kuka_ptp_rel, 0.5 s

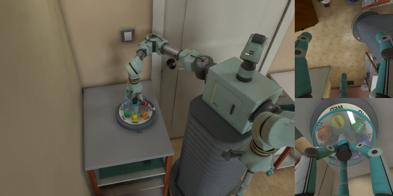R joints 70 82 -69 125 125 -113 156, 347 -410 951, 0 0 -100, 24 -97 0, 29, tips 0 -22 146, 20 12 146, -20 11 146. L joints -14 130 42 115 -82 111 -81, 338 301 1220, 0 0 -100, 0 -100 0, 142, tips 0 82 147, 71 -41 147, -71 -41 147. Torso joints 371. Base. Camera 799 439 1930, -38 -60 -71, -85 53 0

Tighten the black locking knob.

R: PTP_REL {A1 0.10, A2 -0.12, A3 0.02, A4 0.00, A5 0.08, A6 -0.32, A7 1.60}
R: GRIP(39.8)
R: SET_thumb({thumb_x 0.0, thumb_y -18.2, thumb_z 5.3})
R: SET_index({index_x 20.0, index_y 9.5, index_z 7.5})
R: SET_middle({middle_x -19.9, middle_y 12.2, middle_z 7.6})
